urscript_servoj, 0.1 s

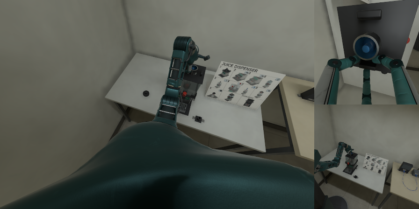R joints 23 46 96 -23 -92 -154, 587 -269 314, 22 -13 -97, -50 84 -23, 34, tips 0 -27 153, 21 12 152, -21 12 152. Torso joints 636. Base. Camera 94 -10 792, 47 -7 -88, -15 -99 0
servoj([0.4035, 0.7970, 1.6780, -0.4050, -1.6063, -2.6833])
rq_move(197)
set_thumb([0.000, -0.027, 0.153])
set_index([0.021, 0.012, 0.152])
set_middle([-0.021, 0.012, 0.152])
set_torso([0.636])
set_base([0.000, 0.000, 0.0000])

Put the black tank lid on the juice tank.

servoj([0.4036, 0.8072, 1.6789, -0.4051, -1.6157, -2.6876])
rq_move(194)
set_thumb([0.000, -0.025, 0.152])
set_index([0.025, 0.014, 0.153])
set_middle([-0.022, 0.013, 0.152])
set_base([0.000, 0.000, 0.0002])
